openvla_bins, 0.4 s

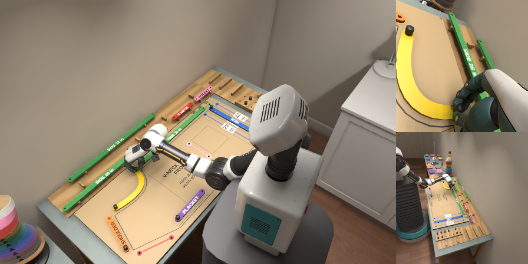R -273 161 1486, -4 67 74, -98 11 -15, 7, tips 14 35 124, 24 56 125, 6 58 124, -10 43 56, -22 42 51. Base. Camera 1248, 0 -66 -75

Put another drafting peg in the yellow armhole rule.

128 130 130 128 128 128 0 128 128 128 128 128 128 128 128 128 128 128 128 128 128 128 128 128 128
